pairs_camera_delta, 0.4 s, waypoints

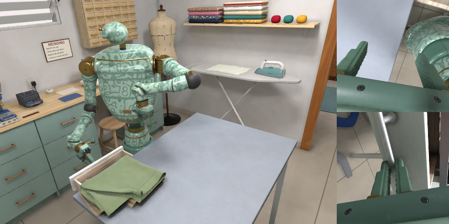R -440 309 1374, 71 63 -32, 31 -68 -66, 10. L -121 75 1329, 16 92 35, -77 -10 63, 80. Base. Camera 1598, -5 -90 -43

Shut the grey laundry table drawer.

R: position x=+108 y=+34 z=-81 rotation rx=+0.6 ry=+0.1 rz=-0.2 grip=-3 | L: position x=+0 y=+0 z=+0
